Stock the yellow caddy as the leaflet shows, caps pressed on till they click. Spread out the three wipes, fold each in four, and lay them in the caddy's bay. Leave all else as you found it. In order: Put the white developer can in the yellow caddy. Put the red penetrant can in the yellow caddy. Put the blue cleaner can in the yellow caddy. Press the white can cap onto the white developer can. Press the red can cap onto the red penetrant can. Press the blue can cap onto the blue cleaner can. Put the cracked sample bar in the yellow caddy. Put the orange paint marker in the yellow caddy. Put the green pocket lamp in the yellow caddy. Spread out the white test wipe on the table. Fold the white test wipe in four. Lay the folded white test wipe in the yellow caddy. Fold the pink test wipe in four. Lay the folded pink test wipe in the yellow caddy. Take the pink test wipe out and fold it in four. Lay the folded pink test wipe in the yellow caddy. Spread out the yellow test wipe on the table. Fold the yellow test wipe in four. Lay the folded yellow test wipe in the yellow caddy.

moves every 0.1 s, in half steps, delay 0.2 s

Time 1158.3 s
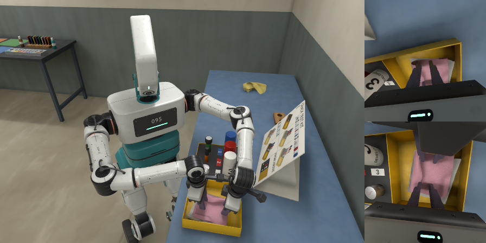C535 R521719417517597516469521407033e436660397 L542719411488596524470520407033e561646468

R504504509 L502502508
R502504508497500501507 L503502506497500501507
R502504508 L503502506
R502506508497500501507 L502504508497500501507
R504504509495500501500 L504502509496500502500
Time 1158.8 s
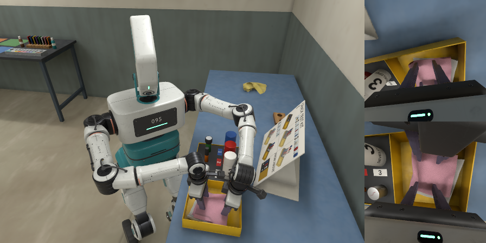C535 R522719419516598514469519407047e437660397 L543719412488597523470518406047e564645470

R504506509495498501507 L504502509496500502507
R501504510497500501500 L502502508497500501500
R502504508497500501505 L500502507497500501505
R504504509497500501500 L502502508497500501500
R502504508497500501500 L505502507497500501500
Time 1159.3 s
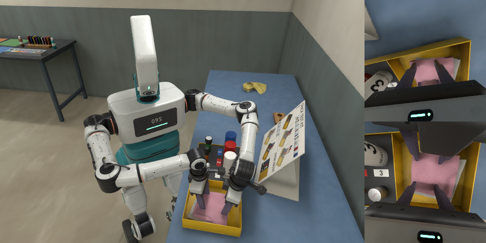C535 R523719421515598510469514406066e439658398 L543719415487597518469514406066e569644475

R502504508 L503502506
R502502508 L501500505
R501492505500500500500 L501490503500500500500
R501480503 L502478501
R502466501498500499500 L500464500497500501500e499474509
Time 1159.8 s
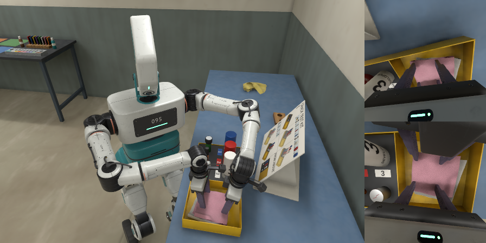C535 R523719423515599508469512406066e441657399 L544719416487598517469512406066e571644478

R500454500496500500500 L500456500496500500500e502472513
R500448500493500500500 L500448500495500501500
R500450500492500502500 L500450500495500501500
R500470500 L500470500495500501500
R502490501 L500490500
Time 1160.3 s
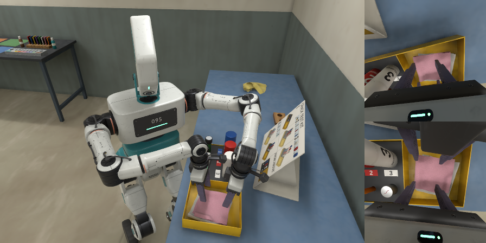C535 R523707423514599503469507405066e442650400 L544707416486598513469508405066e571637481

R500500500 L500500500
hold
hold
hold
R498492499500500500476 L498492499500500500476
R498480496497498501500 L499480497498498499500
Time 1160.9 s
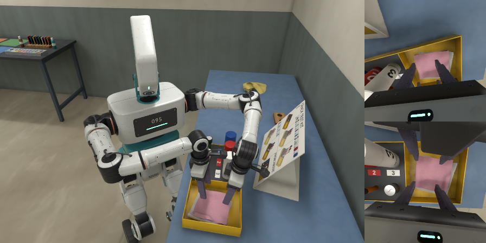C535 R523705423514599503469507405066e442649400 L544705416486598511469507405066e572637482

R494464494496496500500 L498464496497496501500
R493452496496496500500 L498452496495496501500
R491444492496496500500 L499444495
R491442492495496501500 L497442494496496500500
R491446492 L494446494496496500500
